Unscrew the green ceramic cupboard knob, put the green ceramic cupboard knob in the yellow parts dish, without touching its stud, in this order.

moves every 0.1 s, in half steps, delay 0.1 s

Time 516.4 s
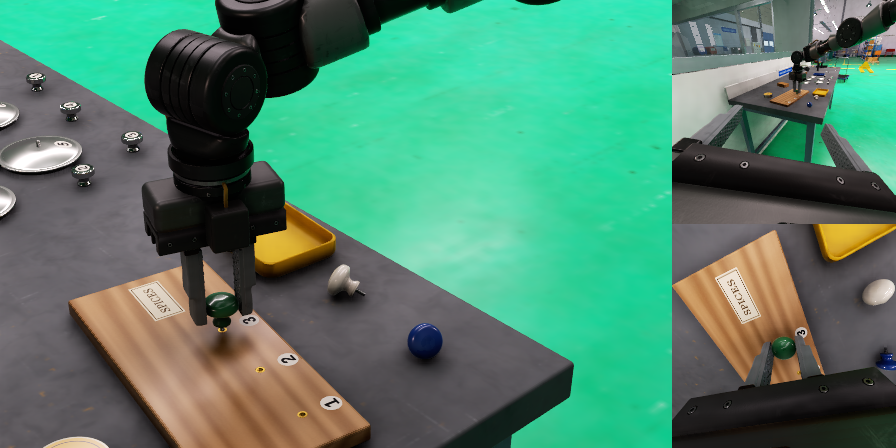C529 R475637456500600500587500549031e541560483 L611594377408507538538526588110e738591340

R500498500500364502500e500498500
R502498500500364502500e502506502
R500498500500366500500e500500500
R500498500500374500510e500502500
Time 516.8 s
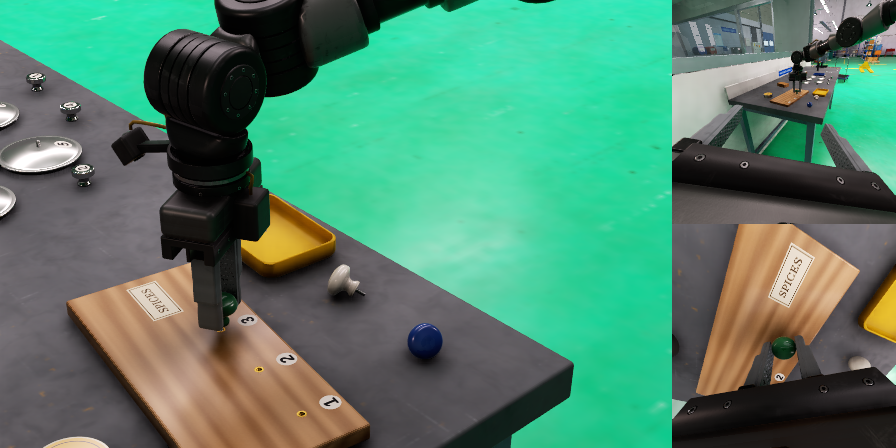C529 R475637456500600500519500598031e541559483 L611594377408507538538527588110e738591340

R500498498500414500500
hold
hold
R500500500500508500500
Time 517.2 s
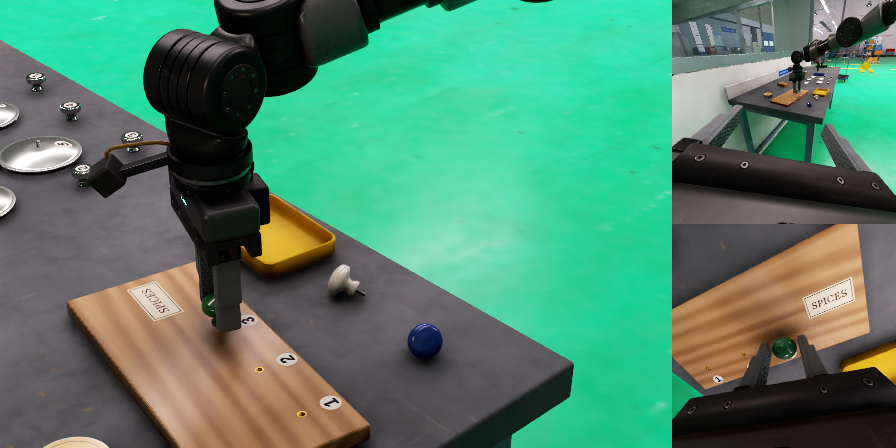C529 R475637456500600500460500592041e541559483 L611594377408507538538526588110e738591340

R500500500500548500500
R500500500500594500500e512530503
R500500502500624500500
R500500502500634500500
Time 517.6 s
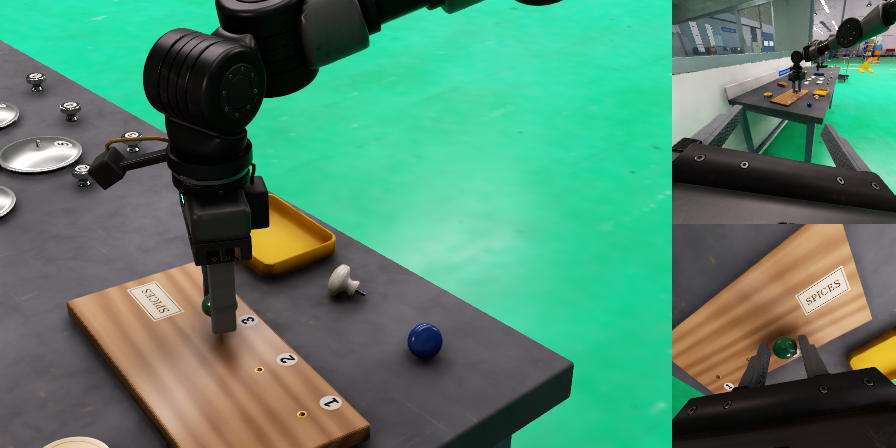C529 R475637456500600500486500599041e542561483 L611594377408507538538526588110e738591340

R500500502500636500500
R502500500500636500500
R502500500500634500500
R500500500500634500500
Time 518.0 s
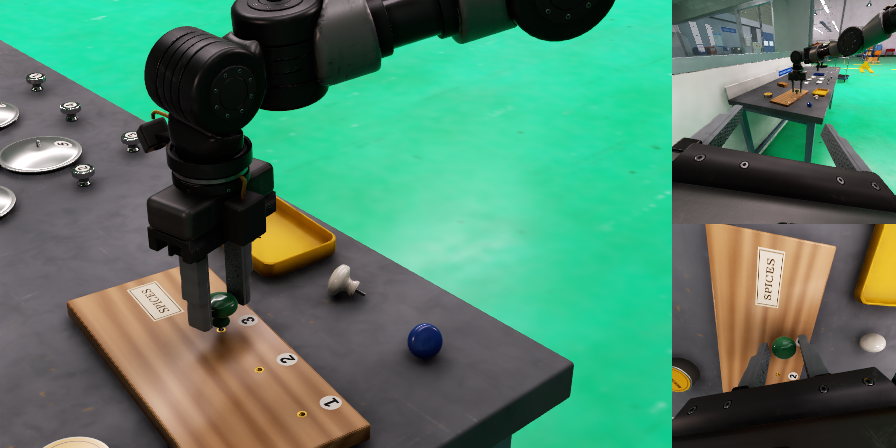C529 R475637456500600500566500575041e546569482 L611594377408507538538526588110e738591340

R500500498500634500500
R500500500502634500500
R500500500502634500500e510498471
R500500500502634500500
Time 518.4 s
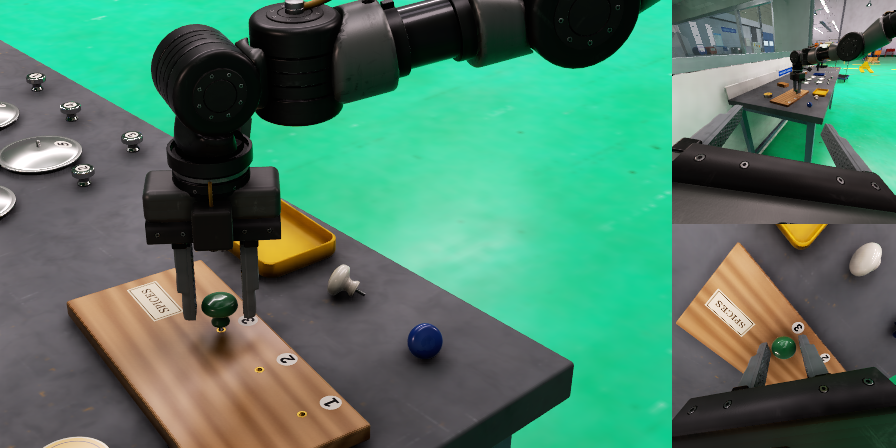C529 R475637456500600499600500497041e549573479 L611594377408507538538526588110e738591340

R502500500500634500500
R500500500500634500500
R500498500500632500500
R500498500502632500500
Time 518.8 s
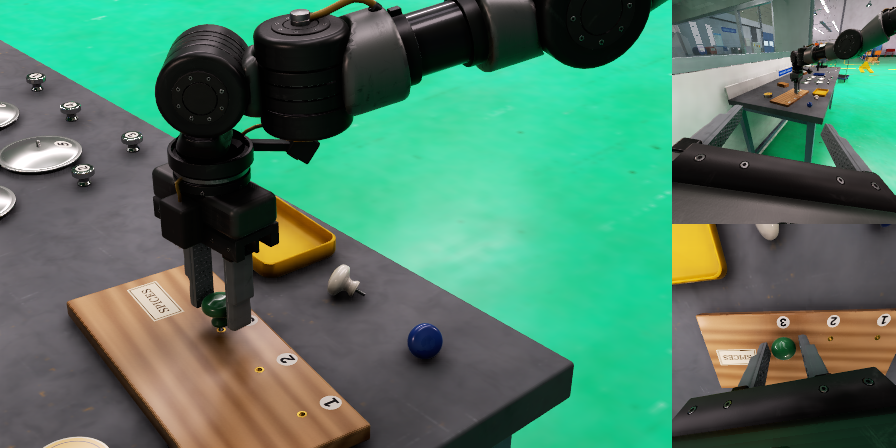C529 R475637456500600499562499421041e549570474 L611594377408507538538526588110e738591340

R500498500502632500500
R500498500502634500500
R500500500500634500500e487468493
R500500502500634500500e496488498
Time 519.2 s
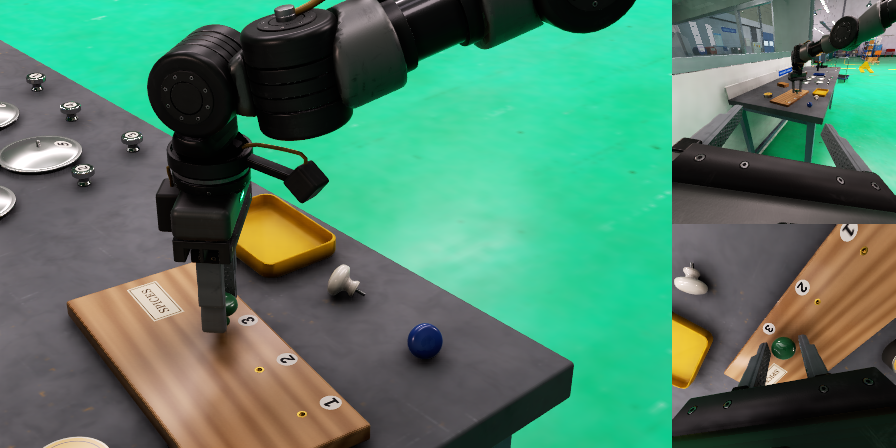C529 R475637456500600500481500402041e546561470 L611594377408507538538526588110e738591340

R500500502500634500500e498498500
R500498500500634500500e500498500
R500498500500634500500e502502500
R500500500500634500500e500502502
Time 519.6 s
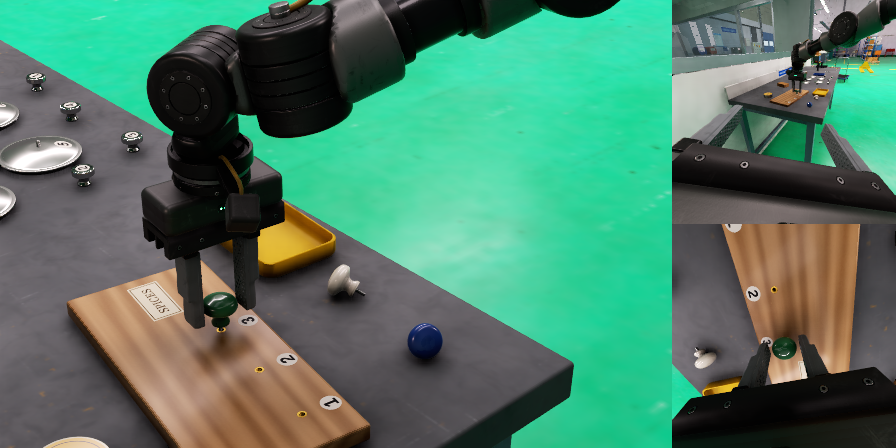C529 R475637456500600500413500451041e545559469 L611594377408507538538526588110e738591340

R500500500500634500500e500500500
R500500500500626500485e500504502
R500500500500586500500
R500500500
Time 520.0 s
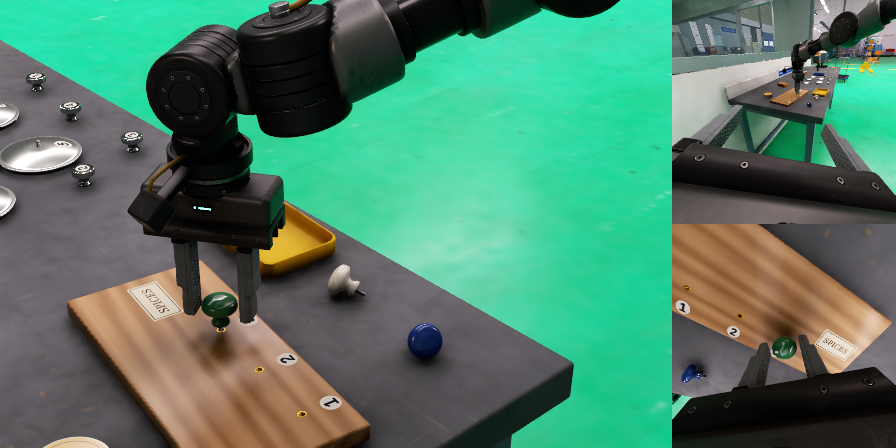C529 R475637456500600500406500534036e545560470 L611594377408507538538526588110e738591340

hold
hold
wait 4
R500502500
hold
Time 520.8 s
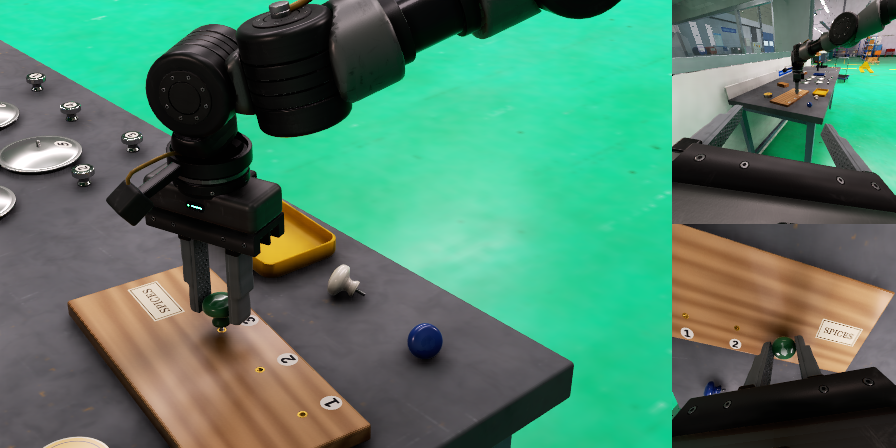C529 R475637456500600500413500549031e545560470 L611594377408507538538526588110e738591340

hold
R500502500500452500500e510526503
R500502500500404500500
R500502500500370500500
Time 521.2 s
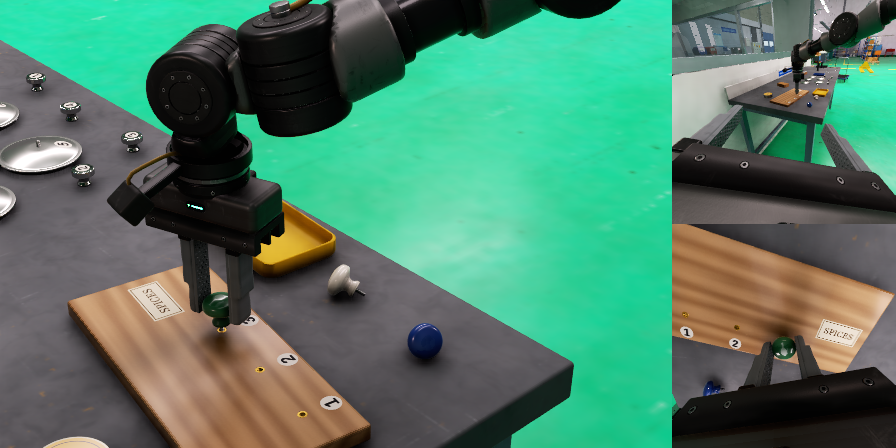C529 R475637456500600500410500543031e546561470 L611594377408507538538526588110e738591340

R500502500498366500500
R500502500498364500500
R500502502500366500500
R500502502500366502500
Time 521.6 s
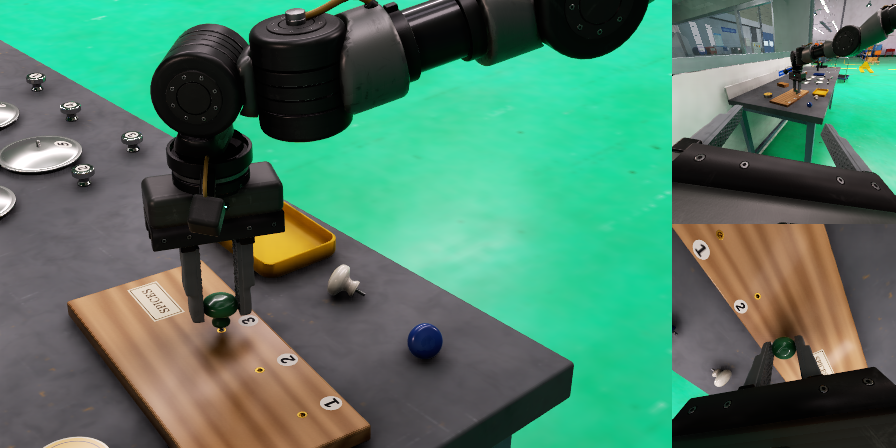C529 R475637456500600500408500461031e549569473 L611594377408507538538526588110e738591340

R500502502500364502500
R500502502500364500500
R500502502500364500500
R500502502500366500500 L500500500
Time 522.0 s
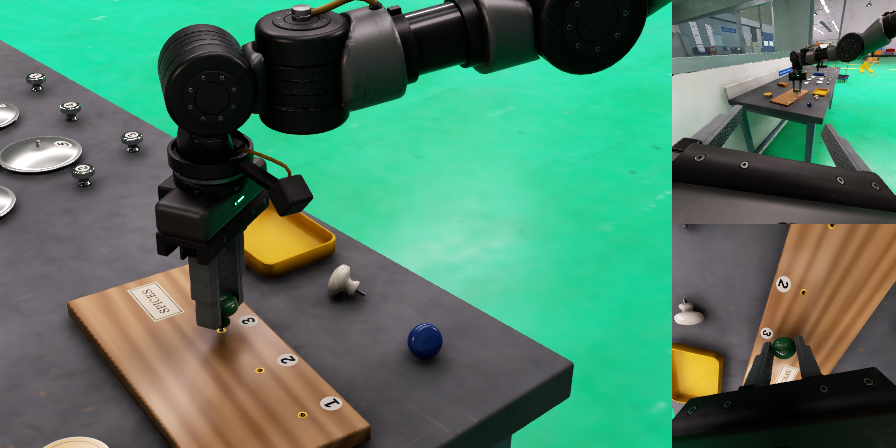C529 R475637456500600500470500404031e550573478 L611594377408507538538526588110e738591340

R500502500500366500500
R500502500500364500500e476464520
R500502500500366500500
R500502502500366500500
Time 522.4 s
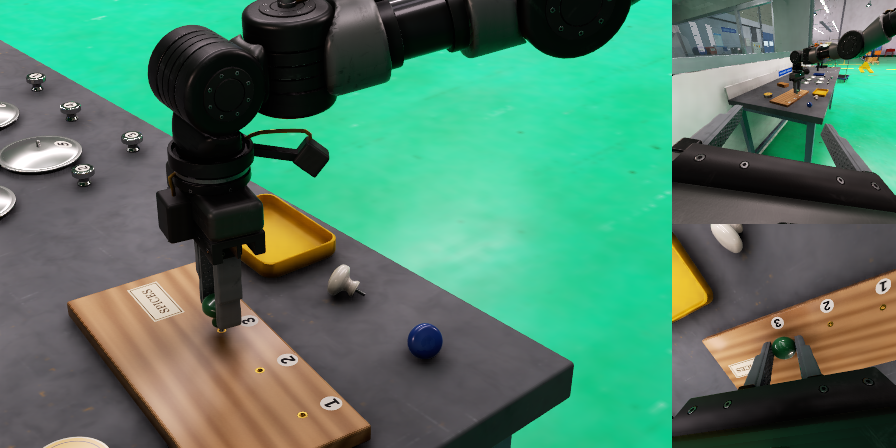C529 R475637456500600500553500415031e547570482 L612594377408507538538527588110e738591340

R500502502500366500500
R500502502502366500500
R500502502502366500500e486468497
R500502502502366500500e494486499
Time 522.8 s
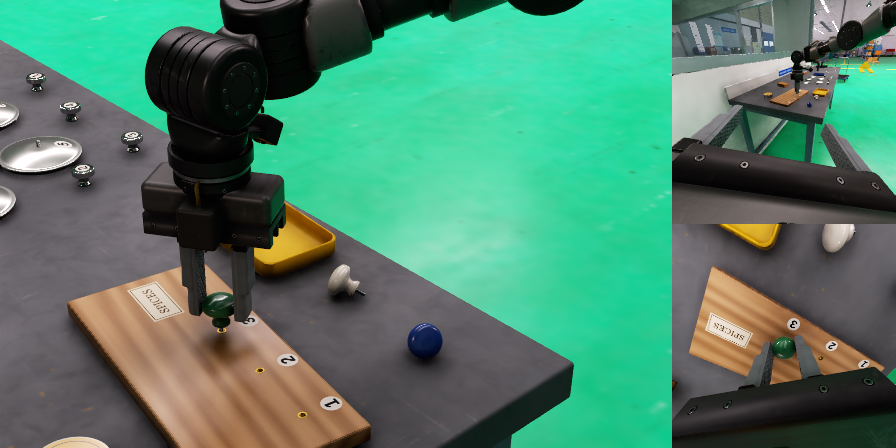C529 R475637456500600500599500487031e542561483 L612594377408507538538526588110e738591340

R500502500500366500500e500500500
R500502500500366500500e500498500
R500502500500364500500e502502500
R500502500500366500500
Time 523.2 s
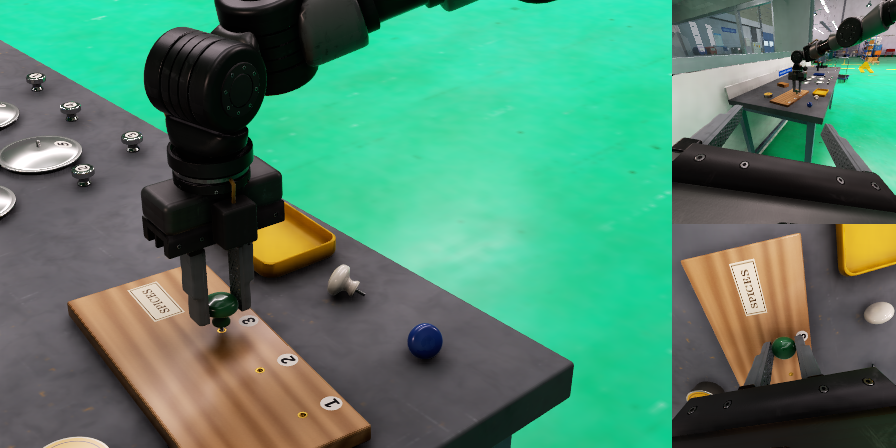C529 R475637456500600500575500567031e541559483 L612594377408507538538527588110e738591340

R500502500500366500500e502504502
R500502502500368500500e502504502
R500502502500374500510e502508502
R500502502500414500500
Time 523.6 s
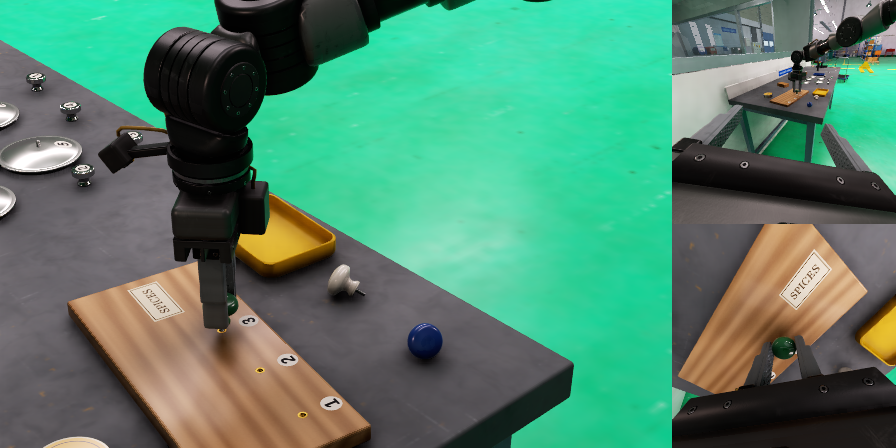C529 R475637456500600500497500600031e541559483 L612594377408507538538526588110e738591340

hold
R500500500
R500498498500508500500
R500498498500548500500
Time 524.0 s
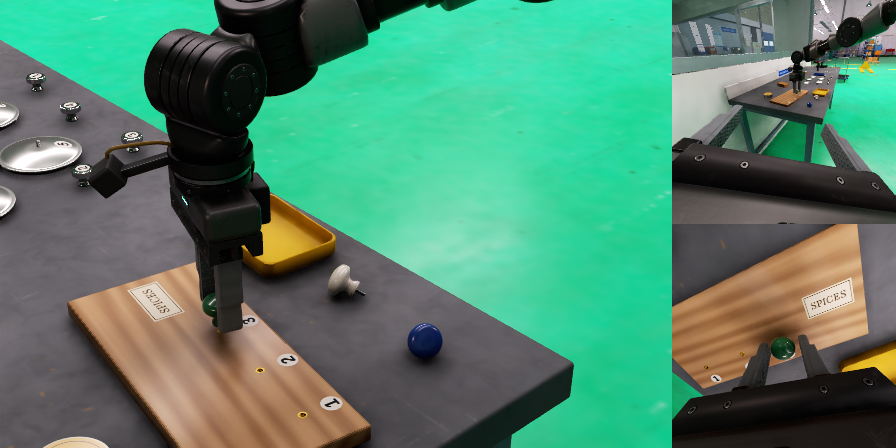C529 R475637456500600500460500592041e541559483 L611594377408507538538526588110e738591340

R500498498500594500500
R500500500500626500500e518540502
R500500500500634500500
R500502502500634500500
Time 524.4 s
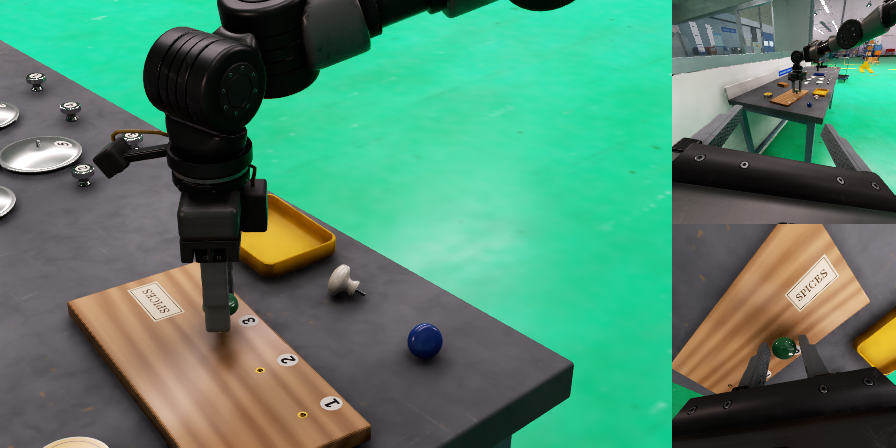C529 R475637456500600500508500600041e542562483 L611594377408507538538526588110e738591340

R500500500500634500500
R502500500500632500500
R502500500502632500500
R502500500502632500500
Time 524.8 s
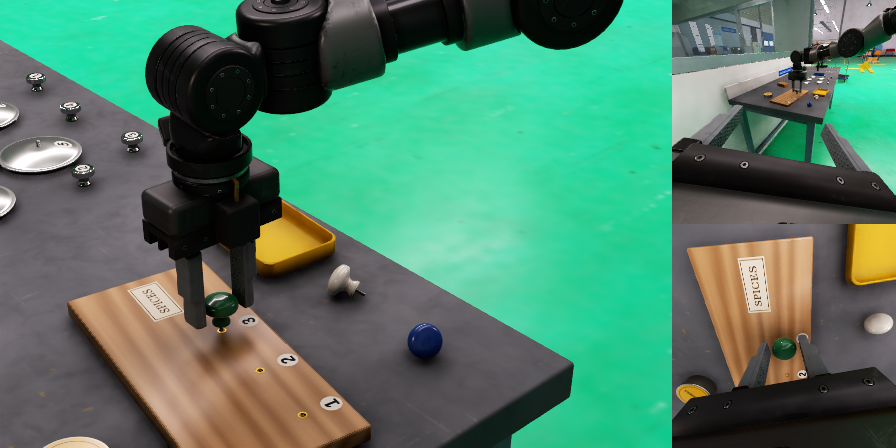C529 R475637456500600499582500558041e547570482 L611594377408507538538526588110e738591340

R500500500502636500500
R500500500500634500500
R500500500500634500500e504492472
R500500500500632500500
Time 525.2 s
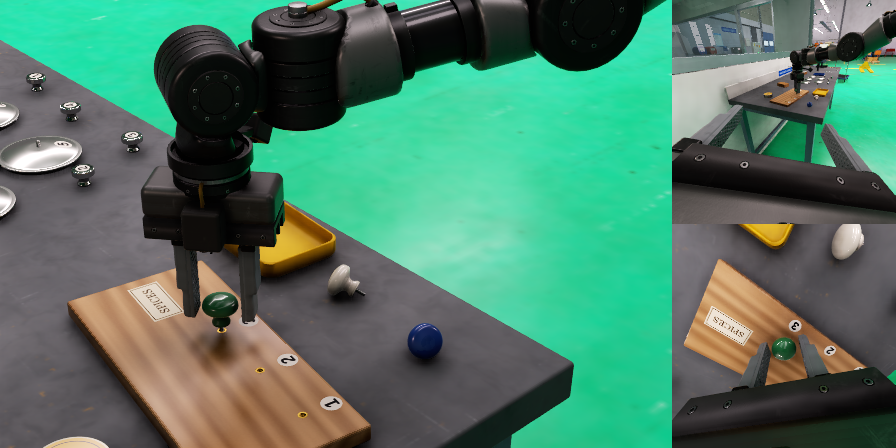C529 R475637456500600500597500475041e549573478 L611594377408507538538526588110e738591340

R500500500502632500500
R500498500502632500500
R500498500502632500500
R500498500502632500500
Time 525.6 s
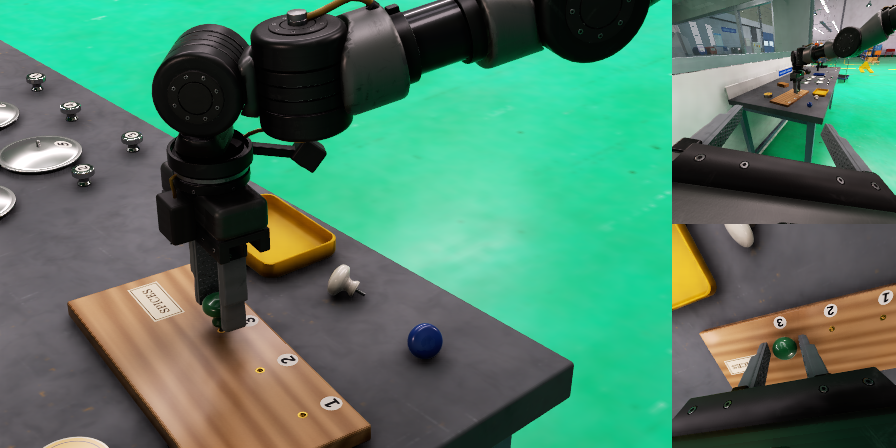C529 R475637456500600499544499410041e549569473 L611594377408507538538526588110e738591340

R500500502500634500500
R500500500500634500500e489468491
R500500500500634500500e496484496
R500498500502634500500e498492498
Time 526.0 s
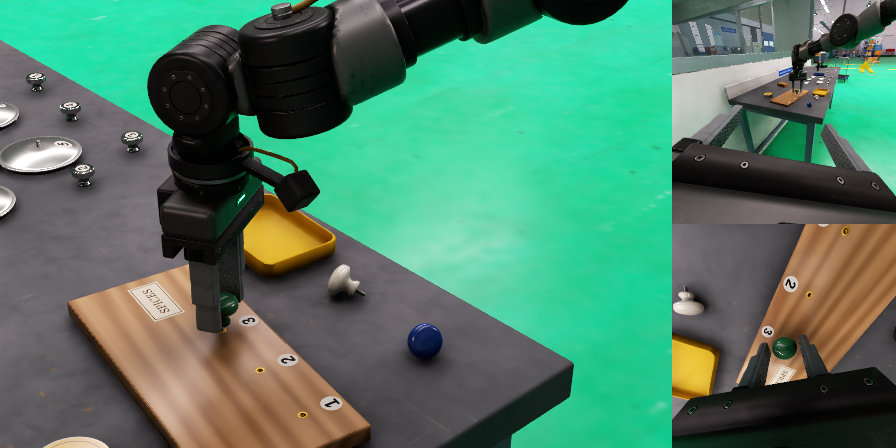C529 R475637456500600499460499408041e546560470 L611594377408507538538526588110e738591340

R500498500500632500500e500500500
R500500500500632500500e502502500
R500500500500634500500e500500500
R500500500500636500500e500500500
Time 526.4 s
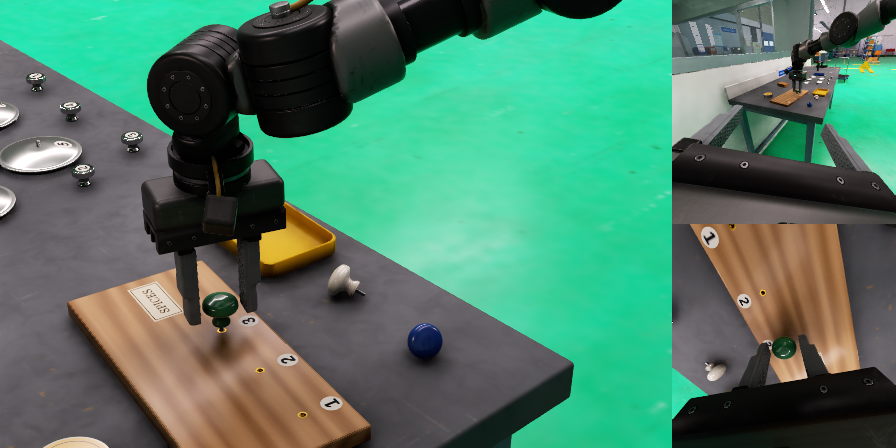C529 R475637456500600500404500470041e545560469 L611594377408507538538526588110e738591340

R500498500500626500485e500500500
R500500500500586500500
hold
hold
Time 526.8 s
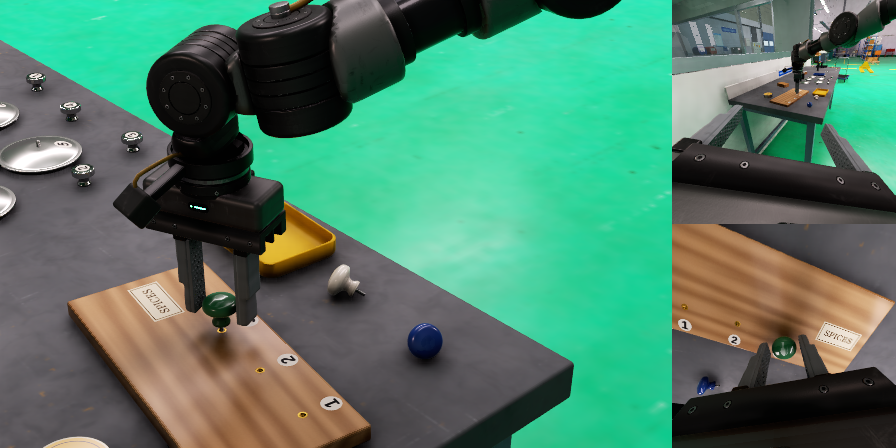C529 R475637456500600500411500546036e545559469 L611594377408507538538526588110e738591340

hold
hold
hold
R500500500500452500500
R500500500500404500500e515538507
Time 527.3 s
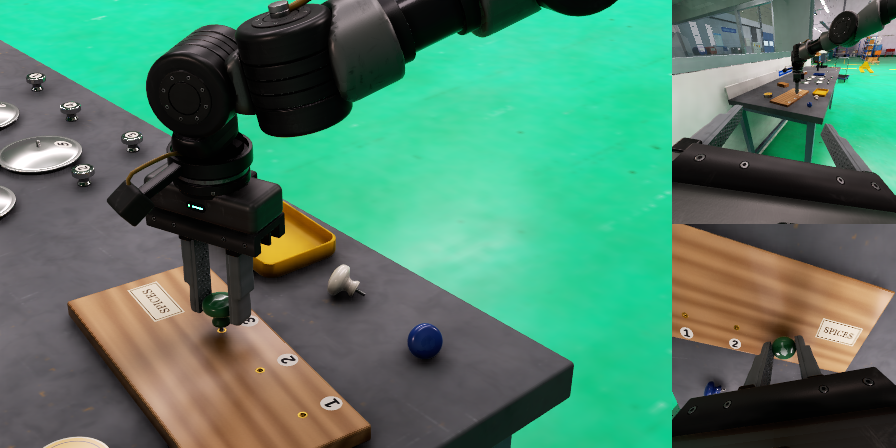C529 R475637456500600500413500549031e545559470 L611594377408507538538526588110e738591340

R500500500500370500500
R500500500498366500500
R500500502498364500500
R500500502500366500500
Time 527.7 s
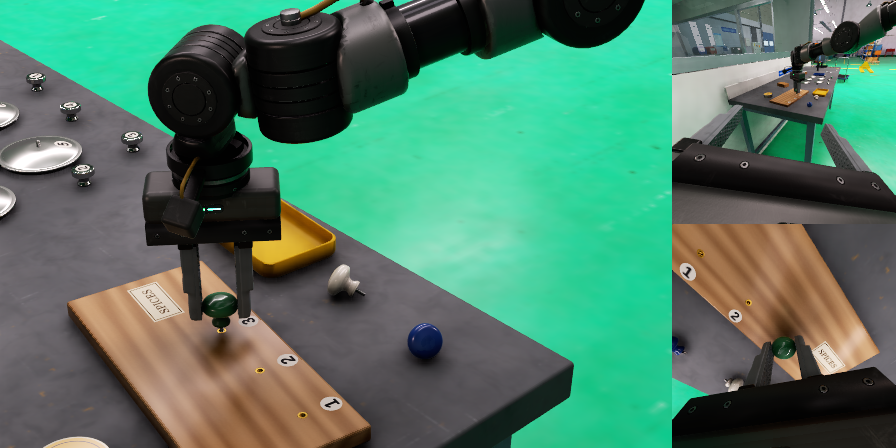C529 R475637456500600500402500481031e548567472 L611594377408507538538526588110e738591340

R500500502500366500500
R500500500500364500500
R500500502500366500500
R500500502500364500500
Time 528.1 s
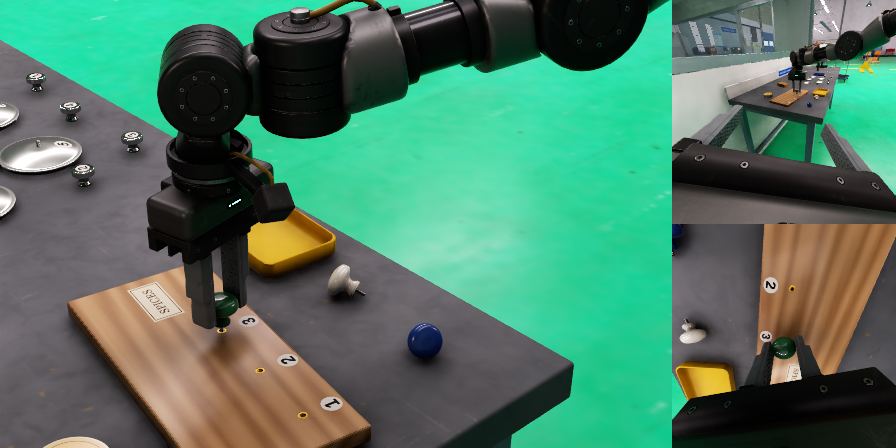C529 R475637456500600500451500413031e549572476 L611594377408507538538526588110e738591340

R500500502500364500500
R500500502500364500500
R500500502500366500500
R500500502500368500500
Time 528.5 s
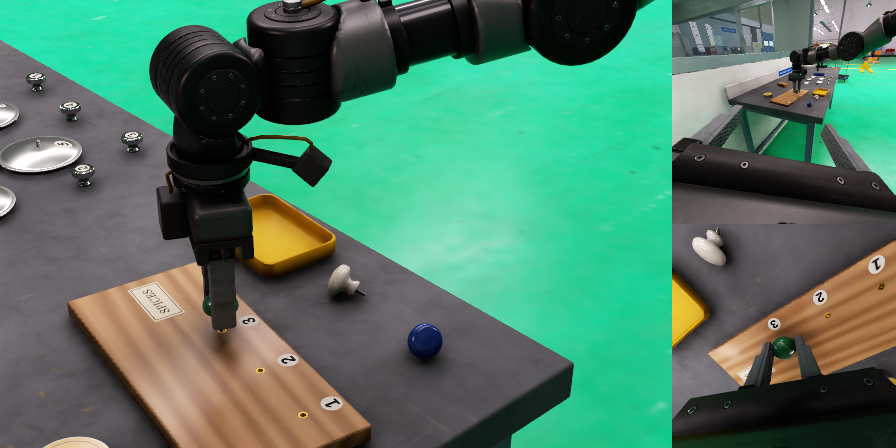C529 R475637456500600500536500407031e548572480 L611594377408507538538526588110e738591340

R500500502500366500500
R500500500500366500500
R500500500500366500500
R500500502500364500500
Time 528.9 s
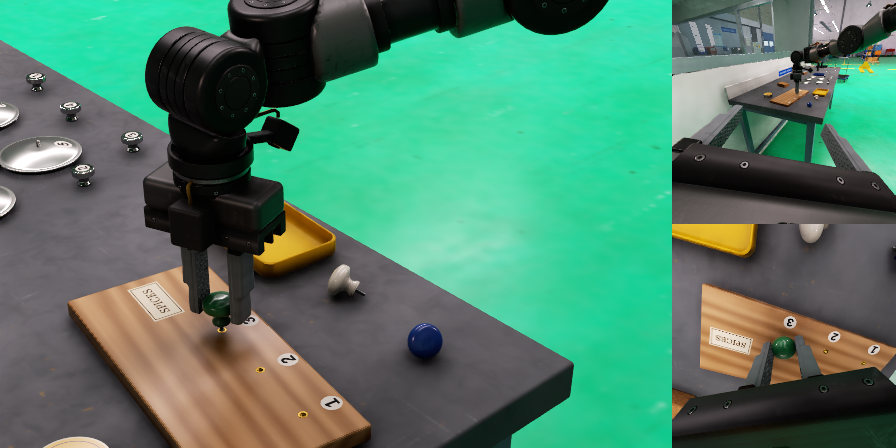C529 R475637456500600500594500467031e544565483 L612594377408507538538526588110e738591340

R500500502500364500500e490476501
R500500502500366500500
R500500500500366500500e500498498
R500500500500364500500e500498498
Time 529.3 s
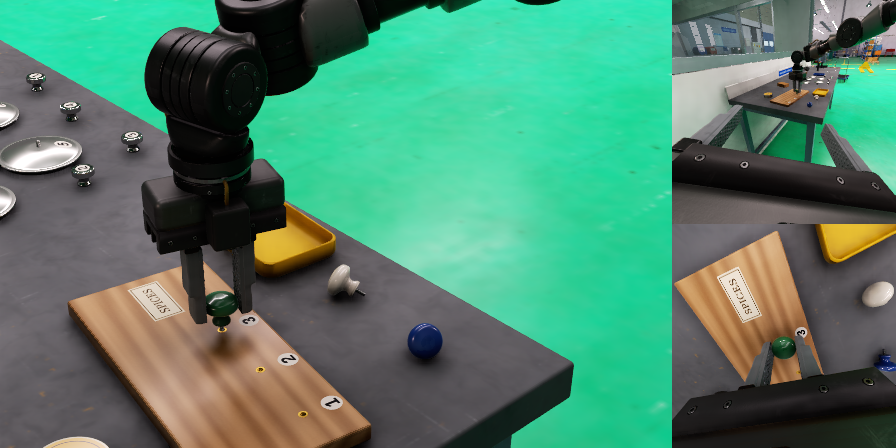C529 R475637456500600500586500551031e541559483 L611594377408507538538526588110e738591340

R500500500500364500500e502504500
R500500500500374500500e500500500
R500498500500414500500
R500496500e504510502
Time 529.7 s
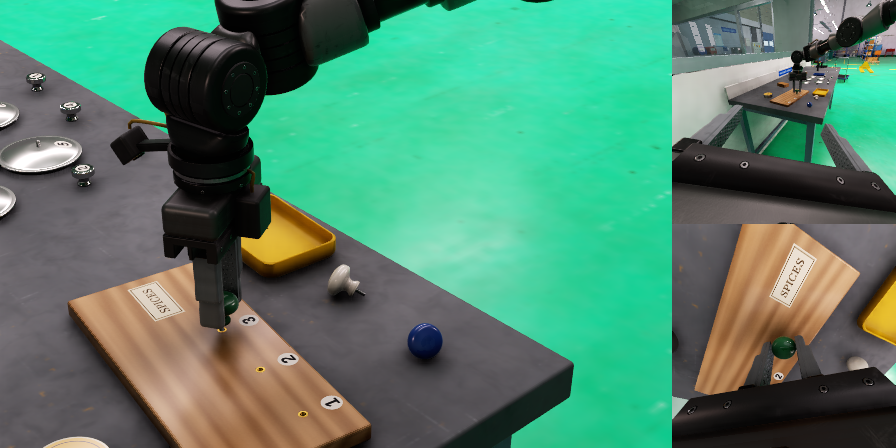C529 R475637456500600500518500598031e541559483 L611594377408507538538526588110e738591340

R500494500
R500492500
hold
hold
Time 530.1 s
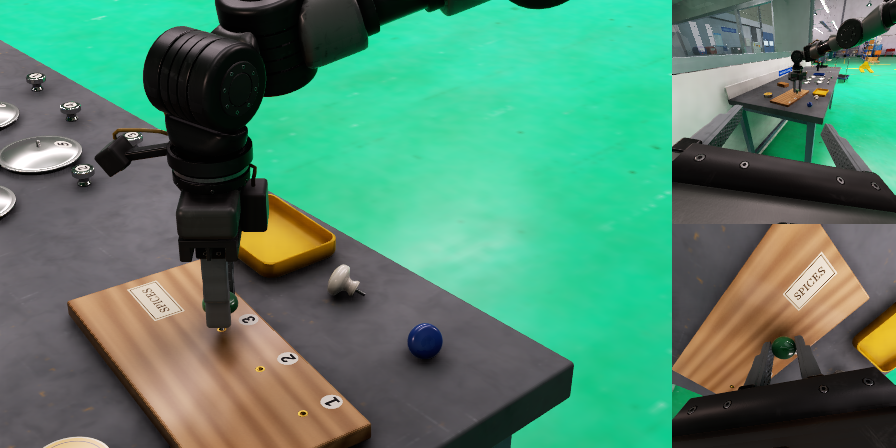C529 R475637456501600500500500600031e542560483 L611594377408507538538526588110e738590340

hold
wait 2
R500500500
R500504500498500502510
hold
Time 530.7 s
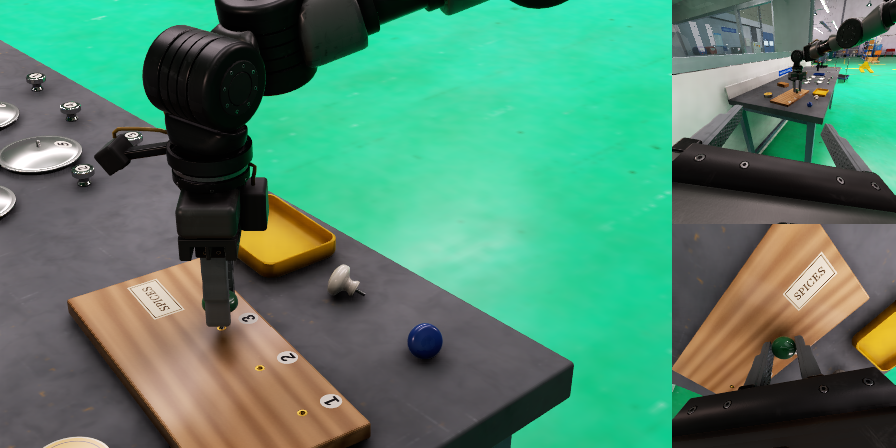C529 R475637456500600501500499600031e542560483 L611594377408507538538526588110e738591340

hold
hold
R500502500500508498500
R500500500500548498500
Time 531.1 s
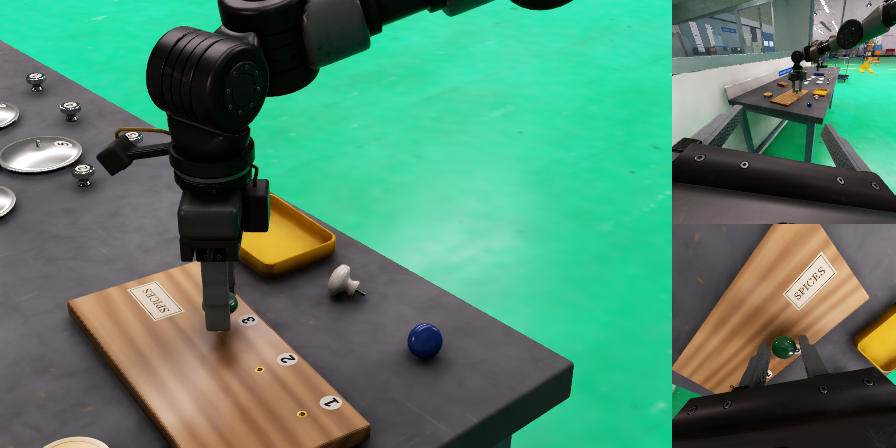C529 R475637456500600500500500600041e542561484 L612594377408507538538526588110e738590340

R500500498500594500500
R502500500500626500500e522546498
R500500500500638500500
R500500500500638500500
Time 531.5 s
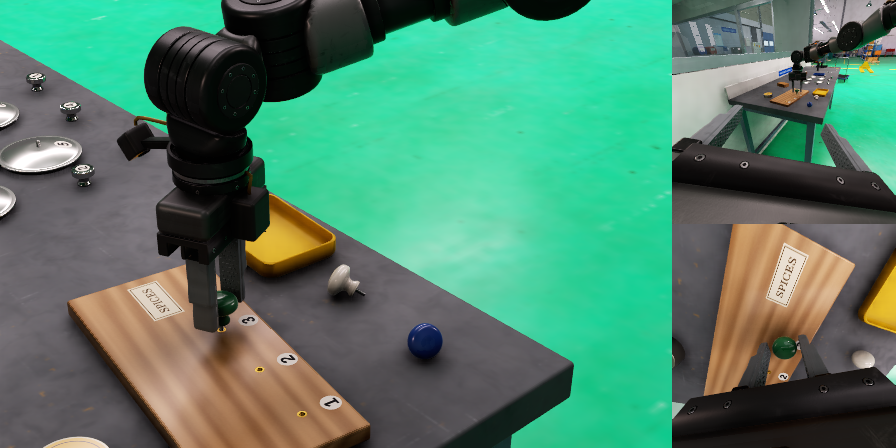C529 R475637456500600500547500588041e544565483 L611594377408507538538526588110e738591340

R500500500502638500500
R502500500502636500500
R502500500500638500500
R502502500500636500500
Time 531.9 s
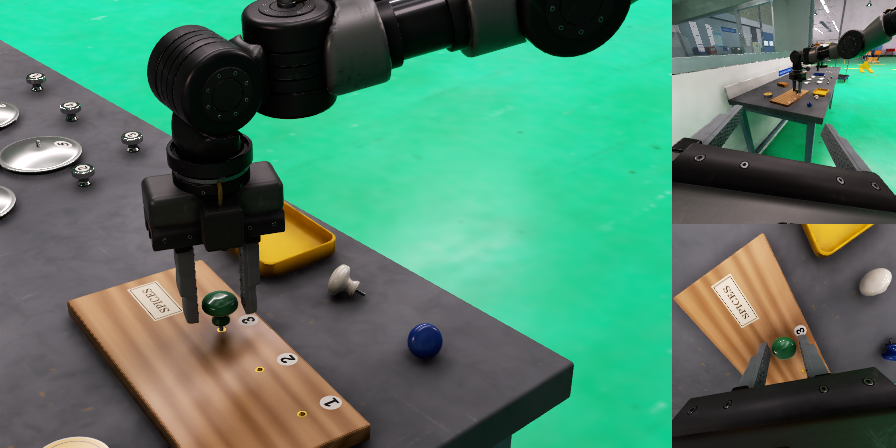C529 R475637456500600500598500519041e548571481 L611594377408507538538526588110e738590340

R500502500500638500500
R498498500502636500500
R500498500502636500500
R500498500502636500500
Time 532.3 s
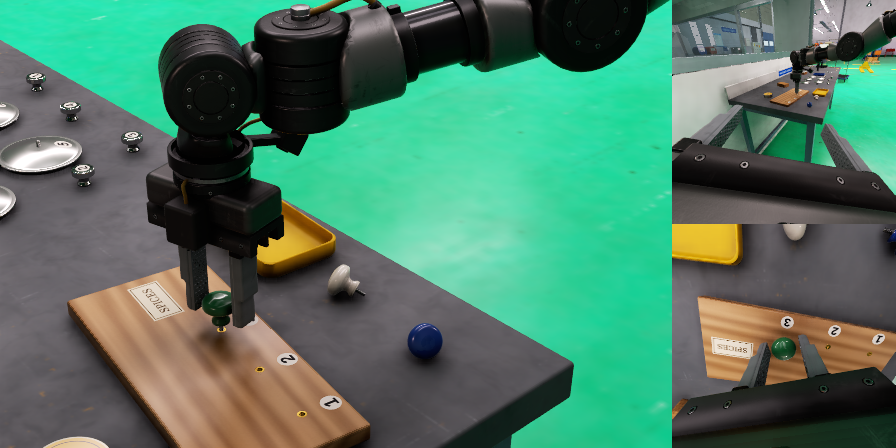C529 R475637456500600500577500436041e550572477 L611594377408507538538526588110e738590340

R500500500500628500485
R500500500500588500500
hold
hold
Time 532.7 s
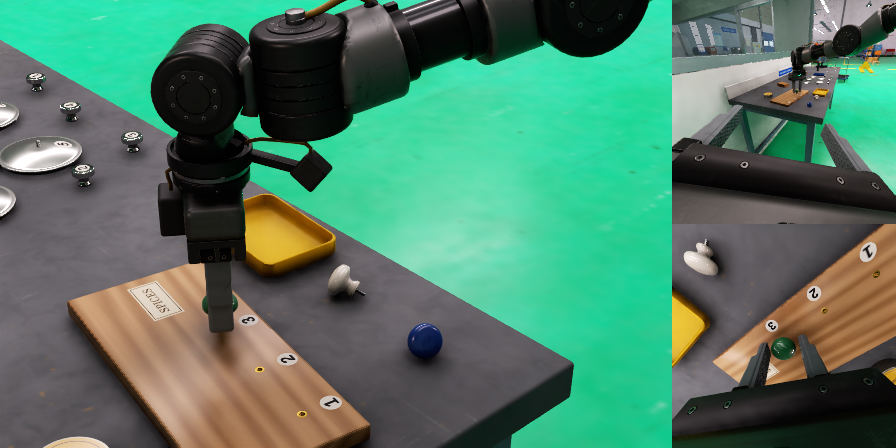C529 R475637456500600499508499400034e548568472 L611594377408507538538526588110e738590340

hold
hold
R500500500500492500500
R500500500500450500500
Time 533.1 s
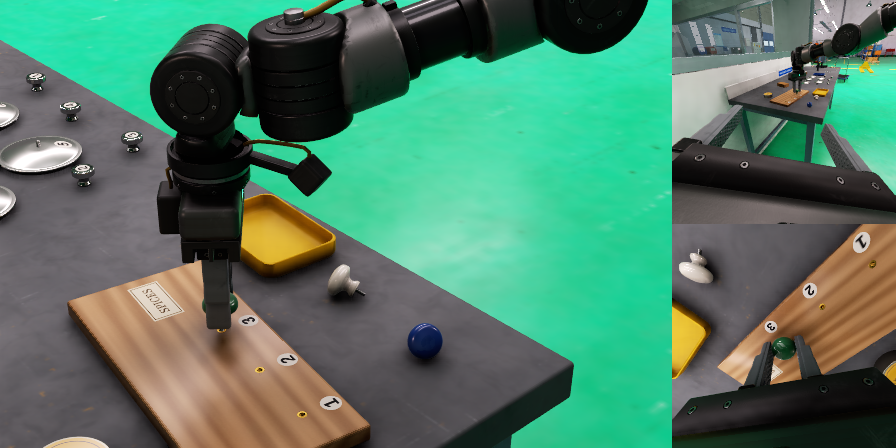C529 R475637456500600500504500400031e548567472 L611594377408507538538526588110e738590340

R500500500500404500500
R500500500500372500500
R500500502500364502500
R500500502500362502500
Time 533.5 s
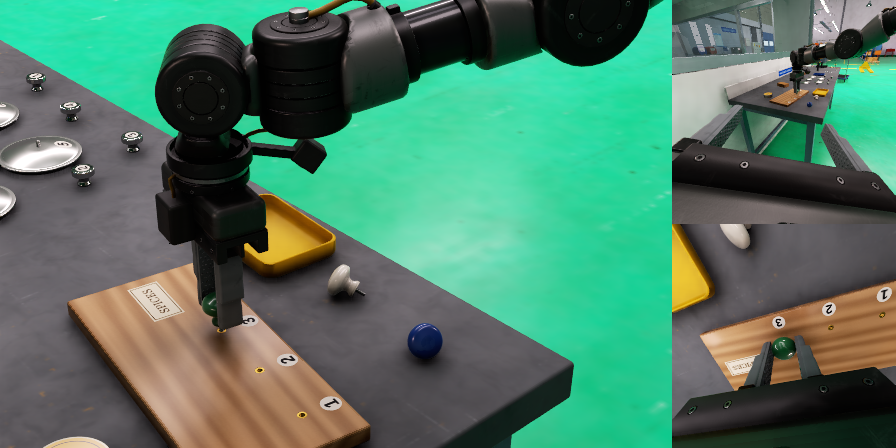C529 R475637456500600500560499420031e549571475 L611594377408507538538526588110e738590340

R500500502500362502500
R500500500500362500500e491498517
R500500500500364500500
R500500500500362500500
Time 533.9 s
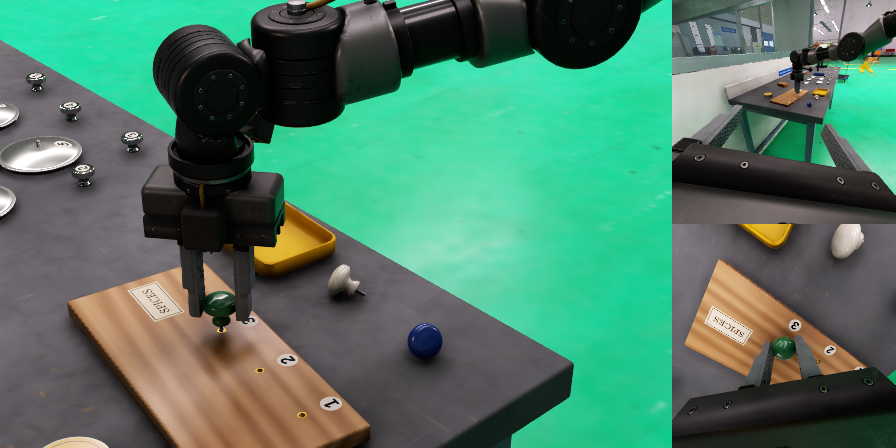C529 R475637456500600500600500496031e549573479 L612594377408507538538526588110e738591340

R500500502500364500500
R500500500500364500500
R500500502500364500500
R500500500500364498500
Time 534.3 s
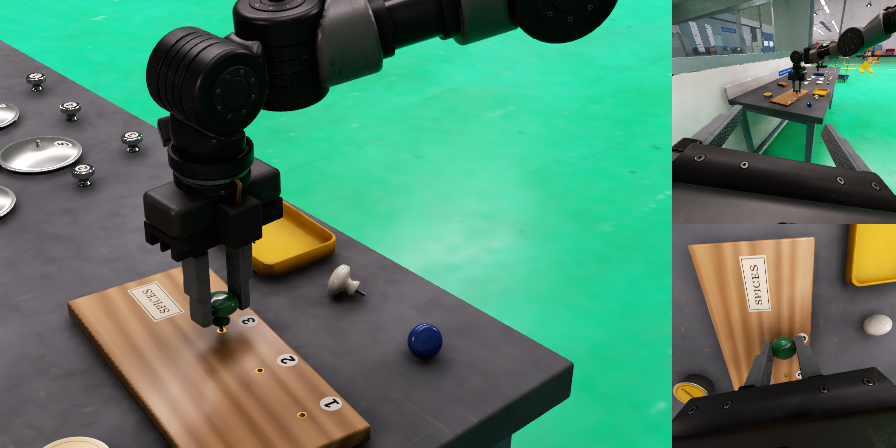C529 R475637456499600500565500576031e545568482 L612594377408507538538527588110e738591340

R500500500500374498500e482458504
R500498500500412500500
R500496502
R500494502
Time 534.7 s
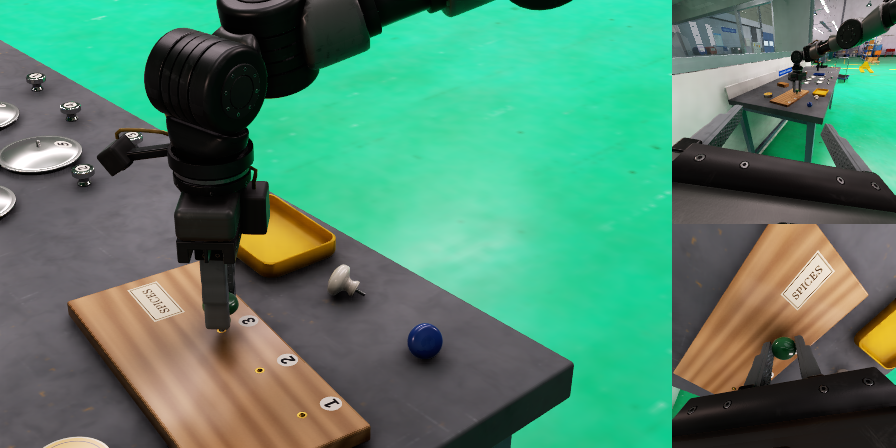C529 R475637456500600500501500600031e542561483 L611594377408507538538526588110e738591340

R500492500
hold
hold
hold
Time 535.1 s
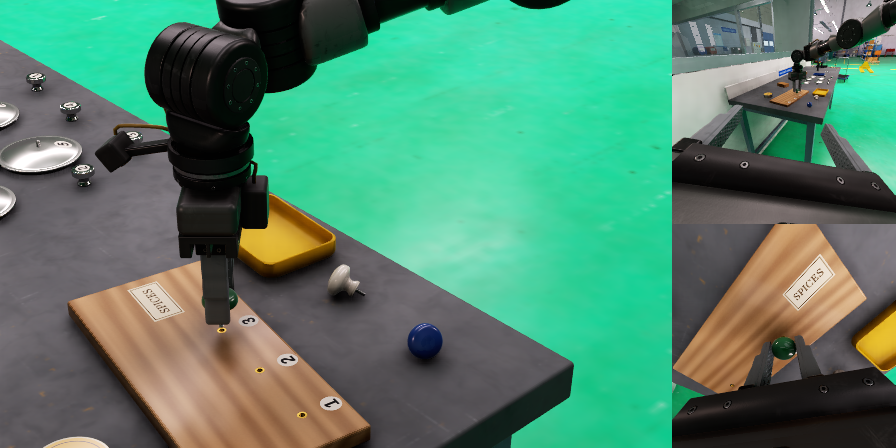C529 R475636456500600500500500600031e542561484 L611594377408507538538526588110e738591340

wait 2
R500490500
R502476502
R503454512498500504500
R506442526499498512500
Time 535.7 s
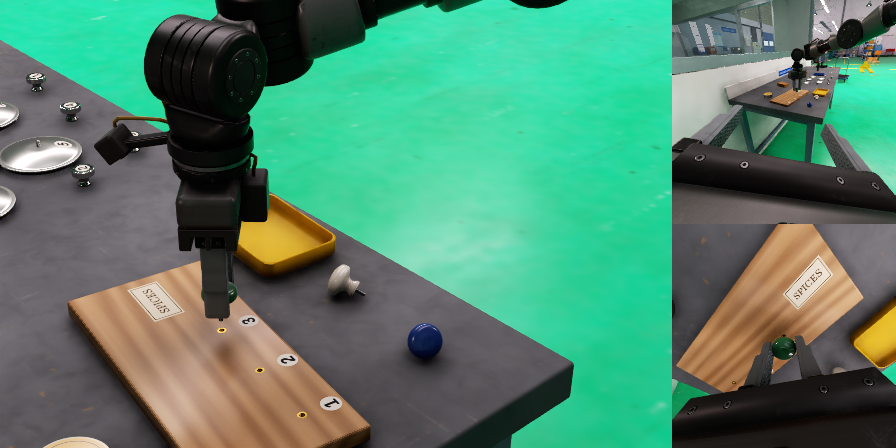C529 R475633456499600500500500600031e542561484 L611594377408507538538526588110e738591340

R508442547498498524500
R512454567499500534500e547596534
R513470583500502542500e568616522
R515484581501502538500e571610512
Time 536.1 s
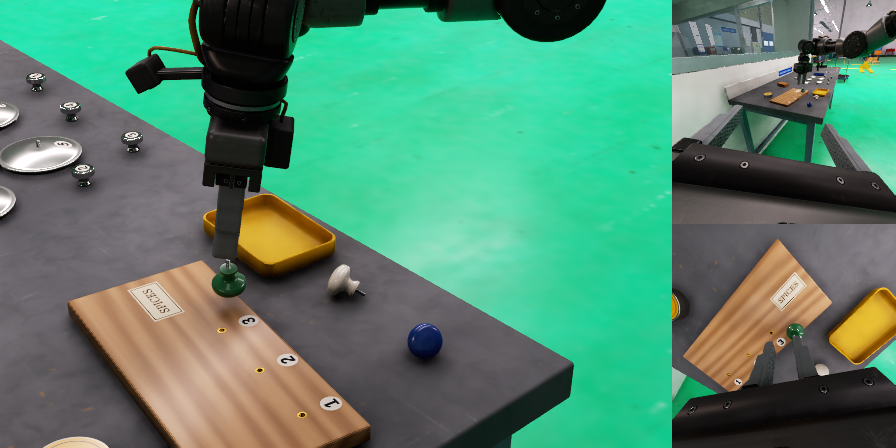C529 R477623465482598499499501600026e546571491 L611594377408507538538527588110e738591340

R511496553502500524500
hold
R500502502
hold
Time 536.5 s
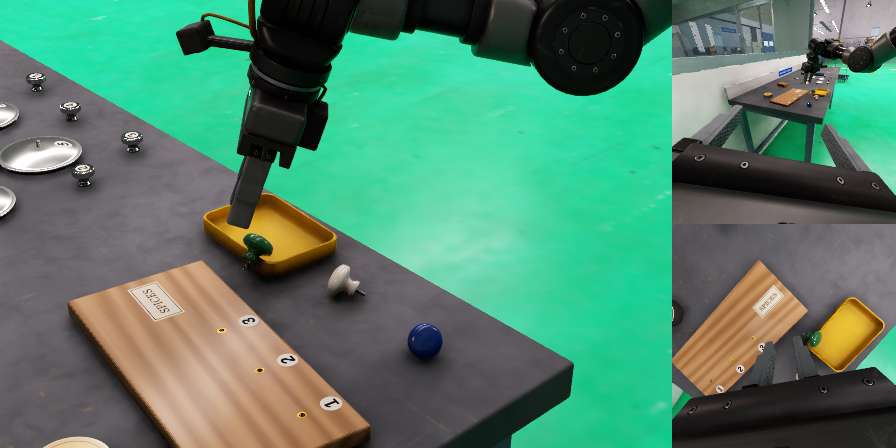C529 R479622473468595500499500600026e555585492 L612594377408507538538527588110e738591340

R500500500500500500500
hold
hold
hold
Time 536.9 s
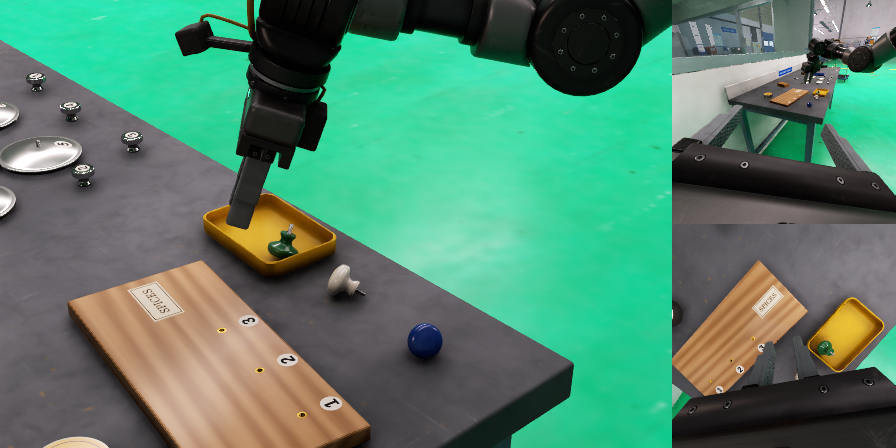C529 R478622473468595500499500600026e555585492 L611594377408507538538526588110e738591340

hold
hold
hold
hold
